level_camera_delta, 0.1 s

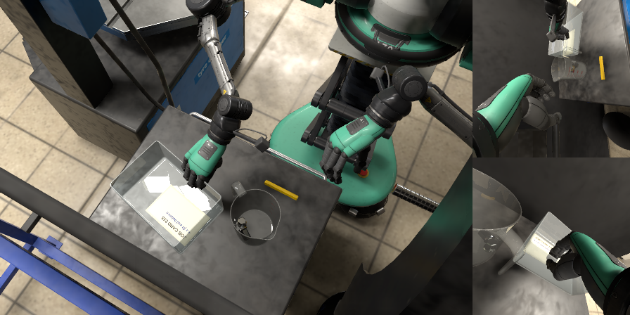R -104 983 354, -13 98 -14, -64 -19 -75, 0, tips 16 46 120, 18 58 124, 5 58 124, -13 59 122, -28 60 110. L 212 817 317, 9 86 -50, 99 -2 14, 36, tips 15 -21 124, 21 -72 125, 4 -72 126, -12 -72 121, -28 -74 109. Camera 1826, -2 92 39, 100 3 0

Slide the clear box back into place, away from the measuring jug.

R500500500500500500500t505526484i502478490m500490496r501495498l500498500 L500500500t500500500i500499500m500500500r500501500l500500500
